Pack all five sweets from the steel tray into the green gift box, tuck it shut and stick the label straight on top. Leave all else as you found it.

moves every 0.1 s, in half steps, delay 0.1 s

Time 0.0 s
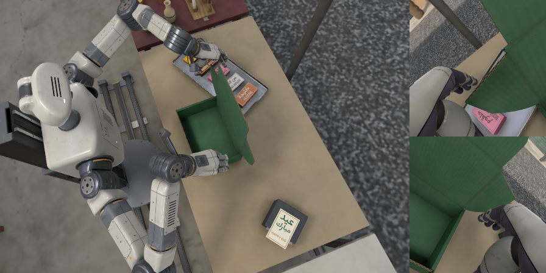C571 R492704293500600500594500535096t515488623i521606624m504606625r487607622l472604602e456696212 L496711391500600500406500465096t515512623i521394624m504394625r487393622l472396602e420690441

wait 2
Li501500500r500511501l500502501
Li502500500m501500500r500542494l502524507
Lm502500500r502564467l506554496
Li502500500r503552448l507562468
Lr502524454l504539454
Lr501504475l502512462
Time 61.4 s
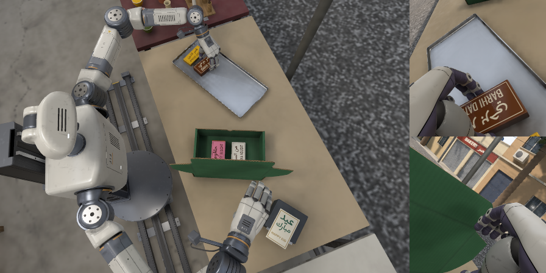C571 R525686265526583550538444574064t515507624i521586626m504587625r488587622l473589609e456714186 L491752425490599490430500572052t515490625i524423625m507423625r490460565l479461559e401704444

Lt501486498i499507499m500507498r500500497l501499497
Li499508499r500500497
L500496500t500487499l500500498
L500484500r500500497l500500498
L500468500
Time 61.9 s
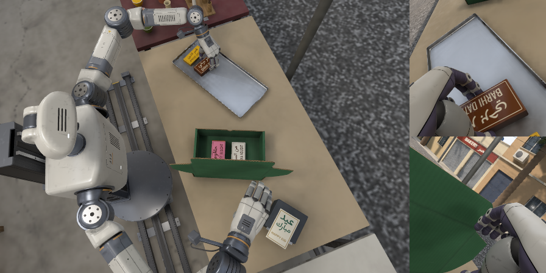C571 R525686265526583549538444574064t515507624i521586626m504587625r488587622l473589609e456714186 L491752425490599490430500572050t515489624i523424625m507424625r490460561l479460555e401704444

L499450498i500507499r500499497l500499498
L499440498500502500500e505476497
L500442500
L500458500r499499498l500499498
L500480500
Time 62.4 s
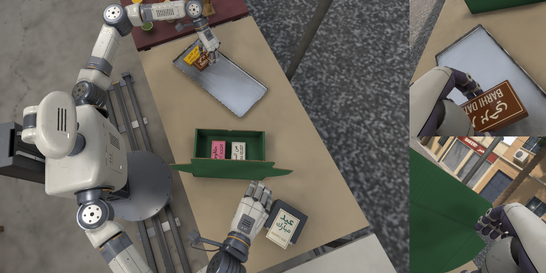C571 R525686265526583550538444574064t515507624i521586626m504587625r488587622l473589609e456714186 L491740425490599490431500572050t515489624i524424625m507424625r490459558l479459553e401700443

L500492500
Lt501486499r500498499
hold
hold
L503480489
L507460477500498500500
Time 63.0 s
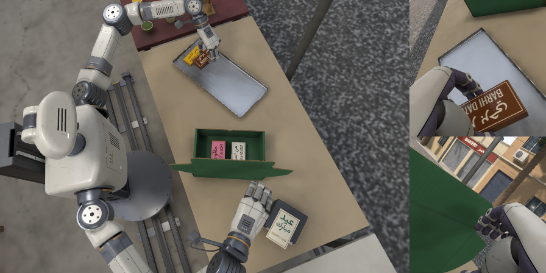C571 R525686265526583549538444574064t515507624i521586626m504587625r488587622l473589609e456714186 L491737424490599490431500572050t515489624i524424625m507424625r490457556l478459551e401699443

L514442451500494500500
L521438428500490500500
L527450405500486500500e519472488
L530468394500482500500e526470486
L531486388500478500500e530472484
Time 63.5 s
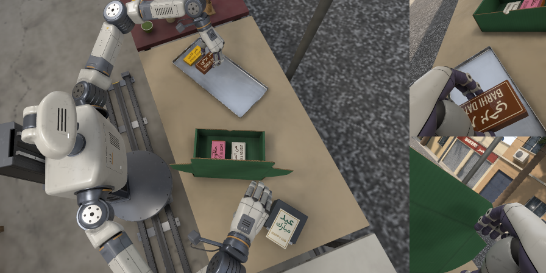C571 R525686265526583549538444574064t515507624i521586626m504587625r488587622l473589609e456714186 L497725406491599490424500565050t515489624i524424625m507424625r490457556l478459551e406693440

L533494387500478500500t502487499e533474481
L533498387500476500500e537470477
L533498387500476500500e541466472
L533496387500476500500
L532496385499476498500
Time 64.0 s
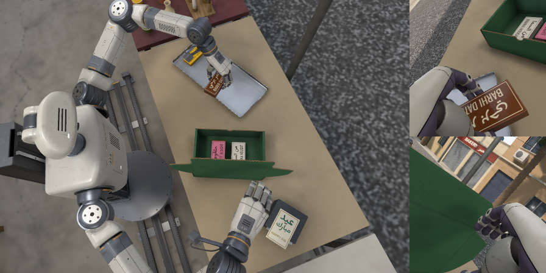C571 R525686265526583549538444574064t515507624i521586626m504587625r488587622l473589609e456714186 L505724377493599488413499549050t516489625i524424625m507424625r490457556l478459551e416685434

L533498387499476498500
L532498385499476498500e558454442
L532496385500476500500e558446430
L531496388500476500500e558450423
L531498388500476500500e558458416
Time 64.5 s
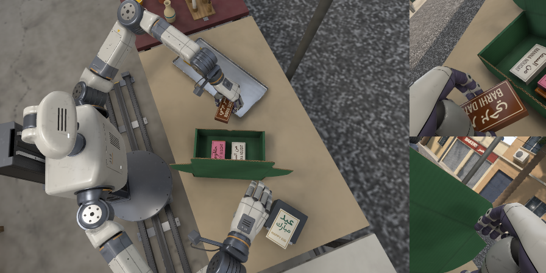C571 R525686265526583549538444574064t515507624i521586626m504587625r488587622l473589609e456714186 L514724349496599487405500530050t516489625i524424625m507424625r490457556l478459551e431674419

L533496387499476498500e557460407
L535496386499476498500e555464399
L533498387499476498500e550470395
L530514394500478500500e547482395
L526534406500480500500e544496404
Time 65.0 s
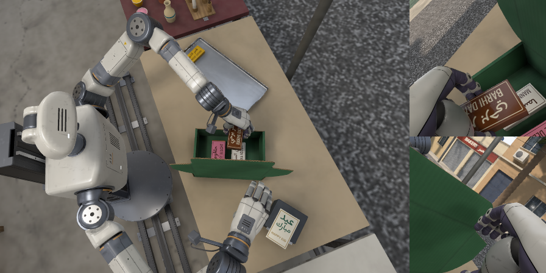C571 R525686265526583549538444574064t515507624i521586626m504587625r488587622l473589609e456714186 L521724324499599486401500512050t516489625i524424625m507424625r490457556l478459551e442667399

L517566440500486500500e536514437
L507588474e527526471
L502588499e519528493
L499566503
L500544500
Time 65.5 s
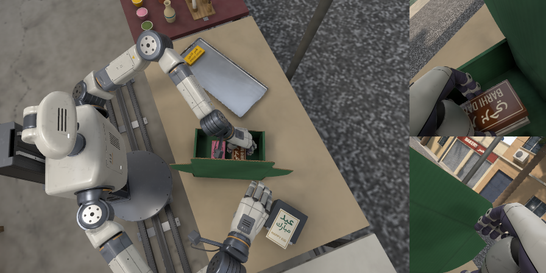C571 R525686265526583549538444574064t515507624i521586626m504587625r488587622l473589609e456714186 L525742313499599486400500505050t516489625i524424625m507424625r490457556l478459551e451672385

L499532498t500490499i499505499m499504499e509524506
L500516500t500497500i500502500m500502500
Lt500501500i500499500m500499500
Lt500503500i500497500m500497500
Lt500505500i500495500m500495500
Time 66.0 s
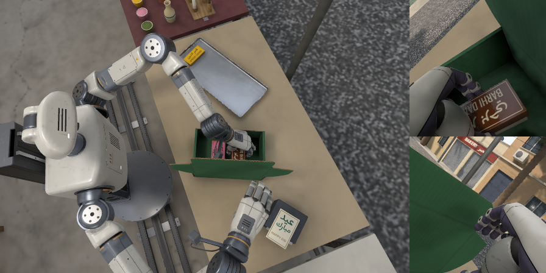C571 R525686265526583549538444574064t515507624i521586626m504587625r488587622l473589609e456714186 L524746313500599486400500505054t516491625i524422625m507422625r490457556l478459551e453675386

Lt500508500i500487500m500488500r500502504l500500503
Lt500505500i500490500m500490500l500501503
Lt499501500r500502507l501502506
Lt499498500r500500504l500501503
Lr500500502l500500503
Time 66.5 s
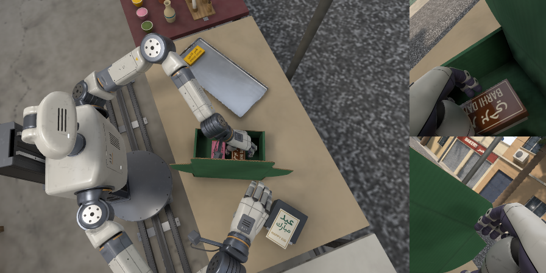C571 R525686265526583550538444574064t515507624i521586626m504587625r488587622l473589609e456714186 L524746313499599486400500505071t515497625i524411625m507411625r490459562l478460556e453675386

L500498500r500500502l500500502
L500480500
L500456500t500497500i500503500m500503500r500501503l501501502
L500424500t500496500i500502500m500502500
L498410504t500497500i500503500m500503500e478466507
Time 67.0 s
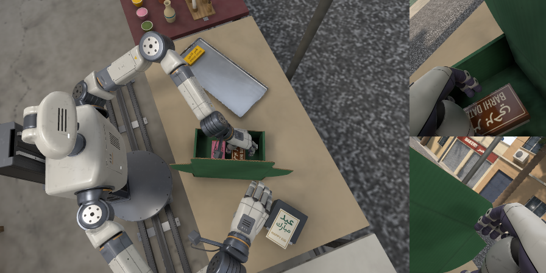C571 R525686265526583550538444574064t515507624i521586626m504587625r488587622l473589609e456714186 L525739313500599486400500505066t515494625i524413625m507413625r490460565l479461559e451672386

L489414528500504500500t500496500m500502500e470466528
L479432556500510500500t500501500i499500500m500500501r500500501e461476558
L467460587500514500500t500500499i500501500m500500501e454492588
L462486604498516501500t500501500e448508601
L460500613498516501500m500501500
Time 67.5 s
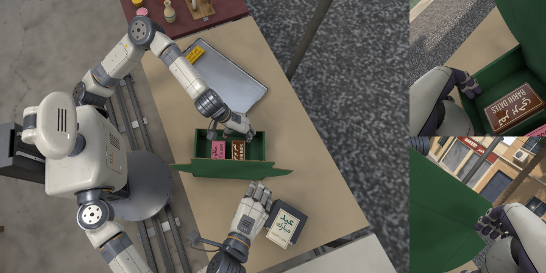C571 R525686265526583550538444574064t515507624i521586626m504587625r488587622l473589609e456714186 L519724328499599486401501513063t515492624i524414625m507414626r490460566l479461559e441668402

L459502611500516500500
L458502609501518502500
L458502609501518502500i500499500e432534588
L459502611501516502500e427534579
L457500612500516500500e425538573
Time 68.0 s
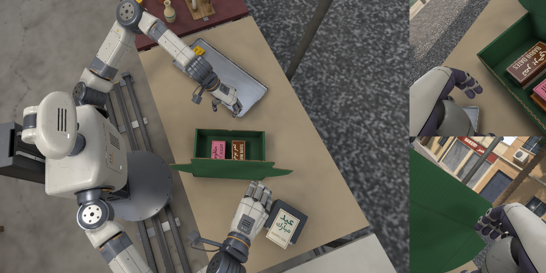C571 R525686265526583550538444574064t515507624i521586626m504587625r488587622l473589609e456714186 L508725356497599487404501527063t515492625i524414625m507414626r490460566l479461559e424676425

L457502612500518500500e426544566
L459502611500518500500
L459502611501518502500
L460500610501516502500
L459502611501516502500e436536533
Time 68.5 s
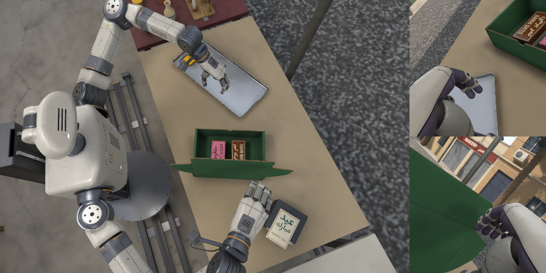C571 R525686265526583550538444574064t515507624i521586626m504587625r488587622l473589609e456714186 L497725384495599487409500541063t515492625i524414625m507414626r490460566l479461559e406687439

L459500611500516500500e439532527
L458500609500518500500e443530522
L460500610500518500500e451528516
L459502611501518502500
L459502611501516502500
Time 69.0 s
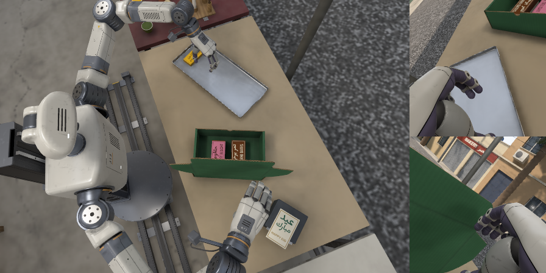C571 R525686265526583550538444574064t515507624i521586626m504587625r488587622l473589609e456714186 L488725408493599488415501552063t515492625i524414625m507414626r490460566l479461559e394694444

L460504610500516500500
L460508610500516500500
L463526599501516502500
L470546580503514501500
L481554549e488512503
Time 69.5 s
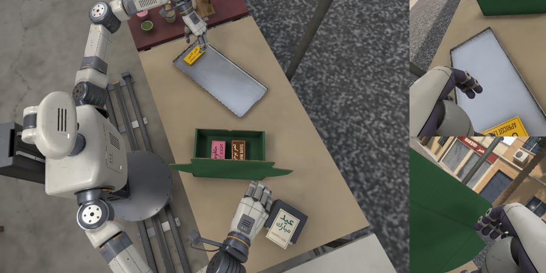C571 R525686265526583550538444574064t515507624i521586626m504587625r488587622l473589609e456714186 L477730436491599489423500564063t515492625i524414625m507414626r490460566l479461559e387700446

L492548524500504500500e491504501
L499528506e496504500
Le500504500
hold
hold
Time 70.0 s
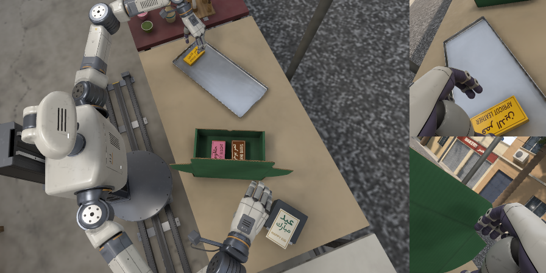C571 R525686265526583550538444574064t515507624i521586626m504587625r488587622l473589609e456714186 L476737439491599489424500565063t515492625i524414625m507414626r490460566l479461559e386701446

hold
L501520497
L501542494
L500560496
L501560497
L502554499
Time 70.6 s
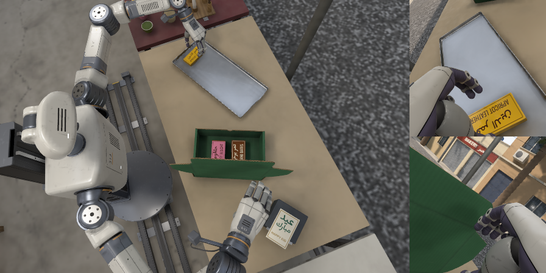C571 R525686265526583549538444574064t515507624i521586626m504587625r488587622l473589609e456714186 L476745438491599489424500565063t515492625i524414625m507414626r490460566l479461559e385704446

L502542499
L500524500
hold
hold
Lt500496500i500505500m500505500
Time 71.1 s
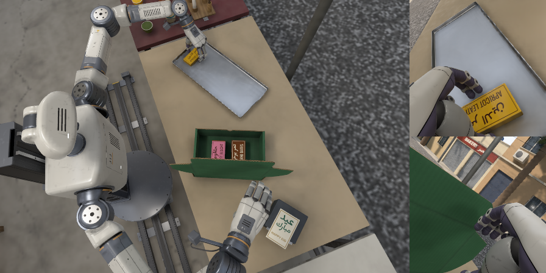C571 R525686265526583550538444574064t515507624i521586626m504587625r488587622l473589609e456714186 L476752438491599489424500565063t515492625i524414625m507414626r490460566l479461559e385705446

hold
Lt500496500i500505500m500505500
Lt500496500i500505500m500506500
Lt500496500i500505500m500506500
Lt500496500i500505500m500506500
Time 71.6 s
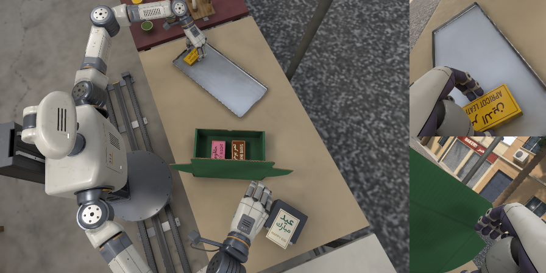C571 R525686265526583550538444574064t515507624i521586626m504587625r488587622l473589609e456714186 L476752438491599489424500565050t515487625i524422625m506423626r490460566l479461559e385705446

Lt500496500i500505500m500506500
Lt500501500i500505500m500501499
Lt500498500i500501500m500502499
Lt500492499i499502499m500504498r500500499l500500499
Lt501486498i499503499m500506498r500500497l500500497
Lt501485498i499505499m500507498l501500497
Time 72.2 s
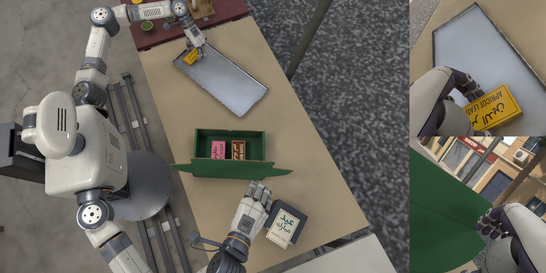C571 R525686265526583550538444574064t515507624i521586626m504587625r488587622l473589609e456714186 L476752438491599489424500565046t515486624i523425625m507425625r490460565l479461558e385705446

Li500507499m500508498r500500497
L500500500r500500497l501499498
L500498500l501499498
L500484500r500500497l500500498
L500468500r500500497l500500498
L500450500
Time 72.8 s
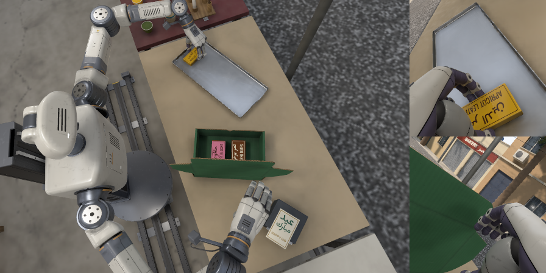C571 R525686265526583549538444574064t515507624i521586626m504587625r488587622l473589609e456714186 L476749438491599489424500565045t515485624i524425625m507426625r490460560l479460554e385704446

L500440500t500486498r500499497l500499498e503482498
L500446500
L500458500500502500500
L499480498
Lr499499499l500499499
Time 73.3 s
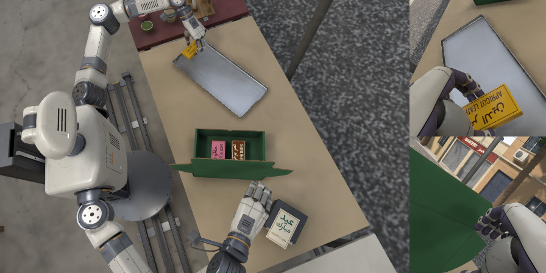C571 R525686265526583550538444574064t515507624i521586626m504587625r488587622l473589609e456714186 L476738438491599489425501566045t515485624i524425625m507426625r490459557l479459552e386701446

hold
hold
L503480489t501486498m499507499r500498499
L506458475500498500500
L512438448502496499500
L515436422500492500500
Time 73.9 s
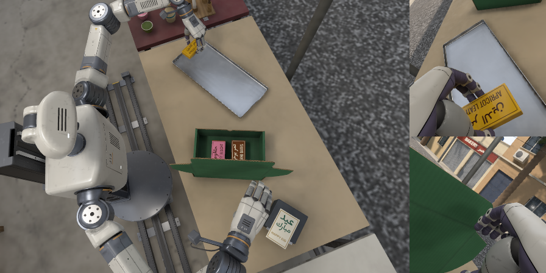C571 R525686265526583549538444574064t515507624i521586626m504587625r488587622l473589609e456714186 L477733435491599489424500565045t515485624i524425625m506425626r490457556l478458551e386701446

L520450400500488500500e510478496
L522470389500484500500e511478495
L525486382500482500500e516480495
L525496382500480500500e525484494
L525498382500480500500e532478491
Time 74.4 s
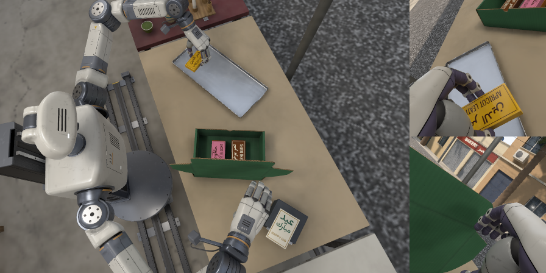C571 R525686265526583549538444574064t515507624i521586626m504587625r488587622l473589609e456714186 L483724406493599489416500554045t515485624i524425625m506425626r490457556l478458551e390695444

L524498381498480501500e539472487
L524496381497480499500e548464482
L524498381499480498500e553458476
L526498380499480498500
L525498378500480500500
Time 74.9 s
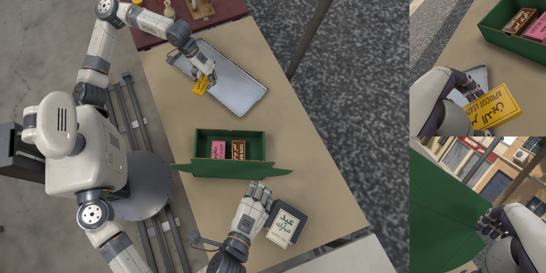C571 R525686265526583549538444574064t515507624i521586626m504587625r488587622l473589609e456714186 L490724377495599488408500539045t515485624i524425625m506425626r490457556l478458551e403686440

L526498380500480500500
L524496381500480500500e575444443
L524498381497480499500e575440431
L524496381497480499500
L524498381500480500500
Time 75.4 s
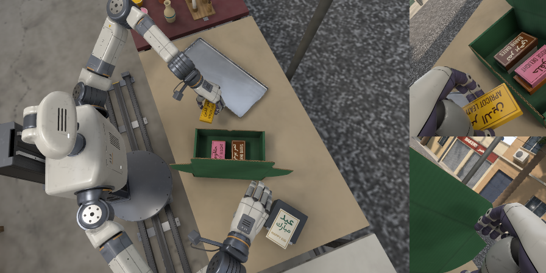C571 R525686265526583549538444574064t515507624i521586626m504587625r488587622l473589609e456714186 L496724347497599487403500523045t515485624i524425625m506425626r490457556l478458551e422672425

L525496382500480500500
L526498380500480500500e569456395
L525504385499480498500e559460392
L519532406499484498500
L513562435499488498500
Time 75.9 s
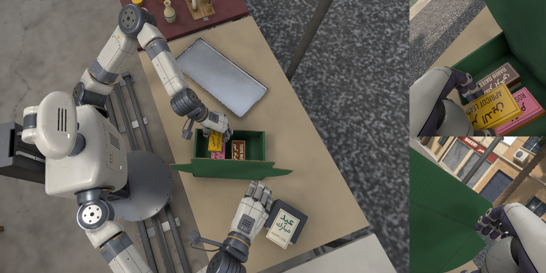C571 R525686264526583549538444574064t515507624i521586626m504587625r488587622l473589609e456714186 L502725318499599487400500508045t515485624i524425625m506425626r490457556l478458551e439663400

L509574469
L504566491
L500548500e513516494
L498534501t501490499i499505500m500506499
Lt500497500i500502500m500502500
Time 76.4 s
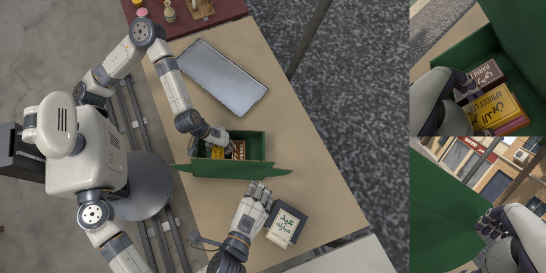C571 R525686265526583549538444574064t515507624i521586626m504587625r488587622l473589609e456714186 L504739314500599486400500505045t515485624i524425625m506425626r490457556l478458551e445668395

L500506500t500501500i500499500m500499500
Lt500503500i500497500m500497500
Lt500504500i500495500m500495500
Lt500508500i500490500m500488500r500502504l500500503
Lt500505500m500491500r500501503l500501503
